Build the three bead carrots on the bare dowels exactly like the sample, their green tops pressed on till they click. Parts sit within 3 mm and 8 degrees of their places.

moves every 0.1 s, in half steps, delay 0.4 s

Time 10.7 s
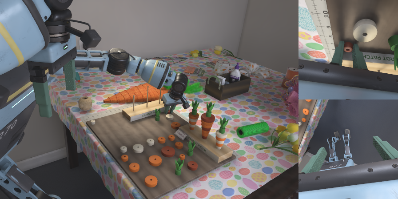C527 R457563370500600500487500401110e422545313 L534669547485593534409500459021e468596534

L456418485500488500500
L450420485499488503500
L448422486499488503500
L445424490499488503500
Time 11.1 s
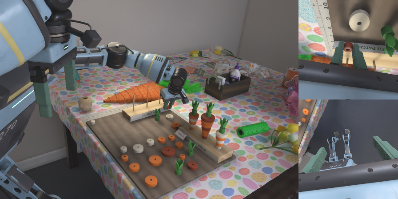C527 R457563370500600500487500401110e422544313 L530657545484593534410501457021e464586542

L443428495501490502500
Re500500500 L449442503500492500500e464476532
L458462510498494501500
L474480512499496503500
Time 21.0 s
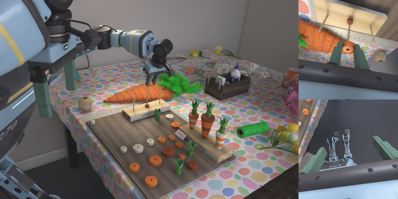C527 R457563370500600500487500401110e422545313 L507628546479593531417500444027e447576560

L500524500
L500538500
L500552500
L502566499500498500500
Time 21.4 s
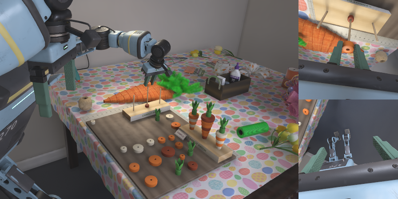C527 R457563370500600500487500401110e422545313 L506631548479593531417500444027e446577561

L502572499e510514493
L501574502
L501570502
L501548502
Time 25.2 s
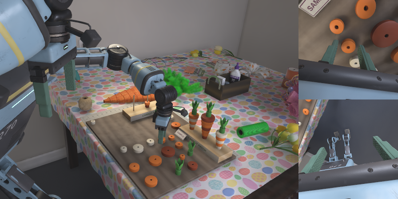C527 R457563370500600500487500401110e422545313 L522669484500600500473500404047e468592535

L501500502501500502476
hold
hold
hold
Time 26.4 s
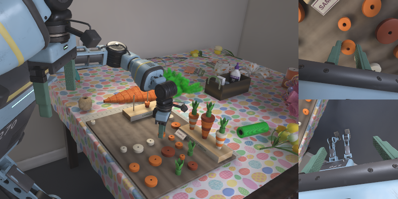C527 R457563370500600500487500401110e422544313 L522661491500600500473500404032e465588541

L490448586500500500500e460478542
L490450586
L487452587
L486452590
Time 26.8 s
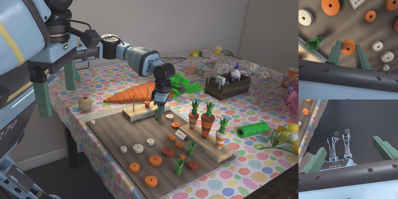C527 R457563370499600500487500401110e422545313 L520648510500600500473500404032e456583552

L483454589
L481456585
L478464573
L476476553
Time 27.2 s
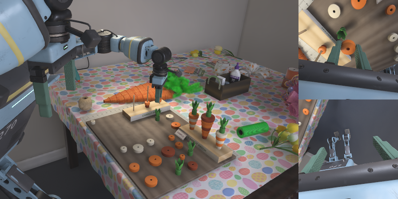C527 R457563370500600500487500401110e422544313 L518637529500600500473500404032e446580561

L479486531
hold
L499500503
hold
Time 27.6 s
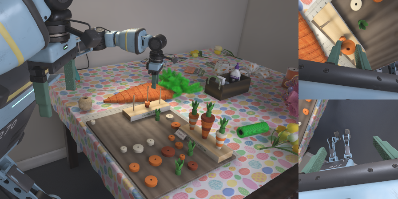C527 R457563370500600500487500401110e422544313 L513629545500600500473500404032e438580566

hold
L488502503
L476504506
L475504507
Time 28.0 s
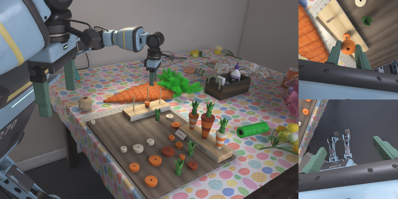C527 R457563370500600500487500401110e422544313 L512628547500600500473500404032e437580567

L481506506
L488510503
L496514500
L500518500
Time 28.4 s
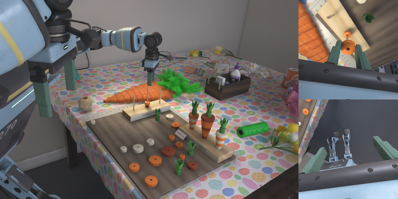C527 R457563370500600500487500401110e422544313 L508629548500600500473500404032e433581569

L500522500
L501532502e499502503
L501544502e499504503
L503552501e500508500
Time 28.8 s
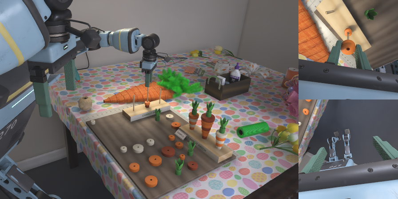C527 R457563370500600500487500401110e422544313 L506632548499600500473500404032e432582570

L501558502e500512500
L501558502e502510499
L501556502
L501538502
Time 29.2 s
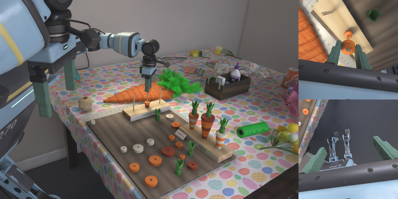C527 R457563370499600500487500401110e422545313 L506641548499600500473500404032e432583570

L501518502502500499511
hold
hold
hold
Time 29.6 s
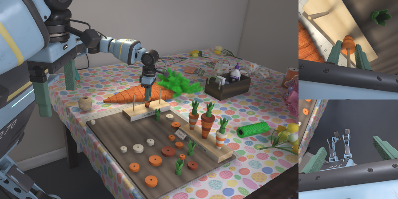C527 R457563370500600500487500401110e422544313 L506652548499600500473500404032e433585570

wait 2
L511482491
L524466476498500501492
L536462449498496501500
L545468425500490500500
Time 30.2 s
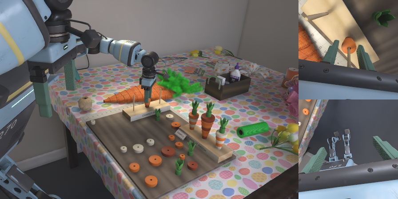C527 R457563370500600500487500401110e422544313 L506653548500600500473500404043e433585570

L547478411500488500500
L543490406500490500500e562486452
L540500403500490500500e558490450
L539504401500490500500e558492443
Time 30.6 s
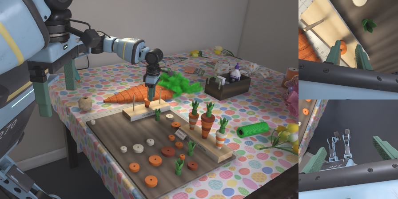C527 R457563370500600500487500401110e422544313 L514645538500600500476500403035e441583565

L537510402500488500500
L536512400499488498500
L533520402500490500500
L533516402500490500500
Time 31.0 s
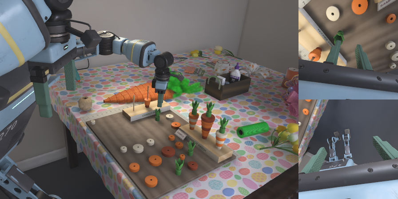C527 R457563370499600500487500401110e422545313 L523645517499600500484500401035e455581553

L533520402500490500500
L533524402500490500500e541508416
L531524403499488498500
L529526404499488498500
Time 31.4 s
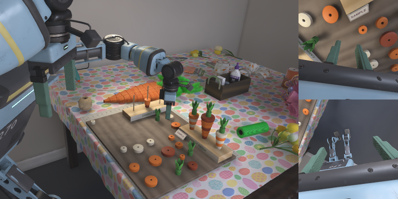C527 R457563370500600500487500401110e422544313 L530648495499600500493500400035e466583538

L529530404500490500500
L528532411500490500500
L521530429
L514526452499496498500
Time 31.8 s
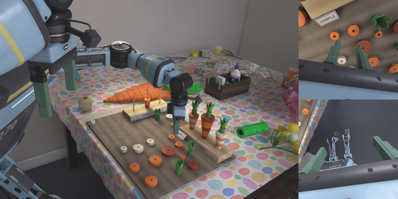C527 R457563370500600500487500401110e422545313 L537653473500600500501500400035e475586518

L507514477
hold
hold
L500500500
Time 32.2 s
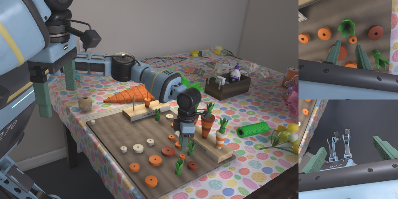C527 R457563370500600500487500401110e422545313 L542660458500600499507499400035e478592500

L500504500
L500518500502500499500
L502532499
L501536497
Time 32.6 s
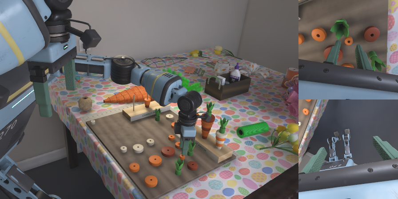C527 R457563370500600500487500401110e422545313 L542660457500600499507499400035e478592499

L500532500
L500520500e500504491
L500512500
L500502500500500500500
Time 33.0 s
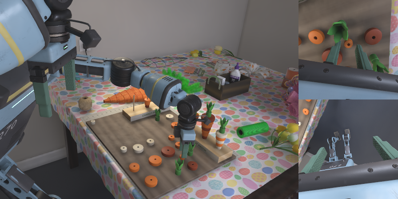C527 R457563370500600500487500401110e422545313 L542666456500600500507500400035e478596497

hold
L500500500
L500500500500500500476
hold
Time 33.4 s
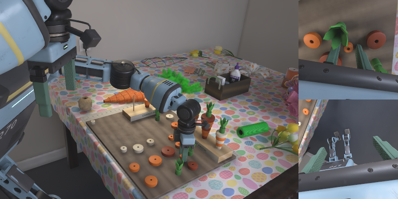C527 R457563370500600500487500401110e422544313 L542669457500600500507500400035e478596496

hold
hold
L498498501
L494486511
L487470525
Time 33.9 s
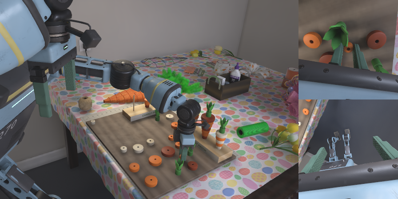C527 R457563370500600500487500401110e422544313 L542669457500600500507500400021e478596496

L476458548500502500500
L463454569500504500500
L456458583499504503500
L455462584499506503500e468468604
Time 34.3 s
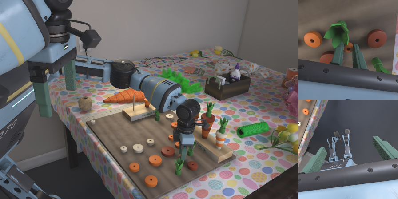C527 R457563370500600500487500401110e422544313 L541667458500600500507500400020e478594501

L453464585501506502500e464468595
L451466586501506502500e458474591
L452468588500506500500e454480587
L452472588500506500500e447484583
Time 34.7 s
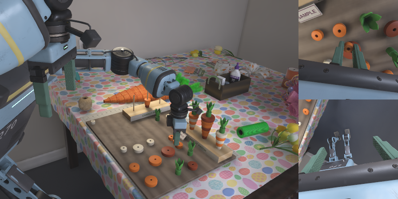C527 R457563371500600500487500401110e422545313 L533658474500600500504500400020e473587524

L453470585
L451470586501504502500
L451472586501506502500
L450474584501506502500
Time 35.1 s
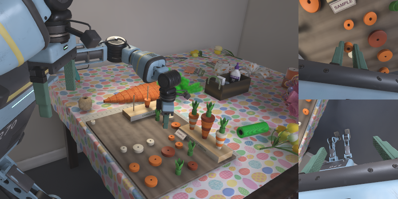C527 R457563370500600500487500401110e422545313 L523650492501600500499500400020e462582544

L447474583500506500500
L447474583500506500500
L447476581501506502500
L446478575501506502500
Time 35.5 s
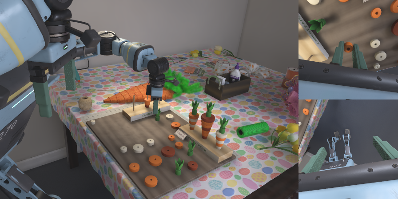C527 R457563370500600500487500401110e422545313 L512644511500600500496500400020e448581559

L451484557
L463490539
L480496518
hold
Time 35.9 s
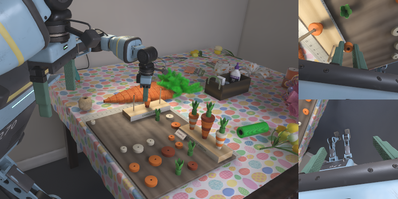C527 R457563370500600500487500401110e422545313 L500638529500600500491500400020e431583570

hold
hold
L492502501
L482504504
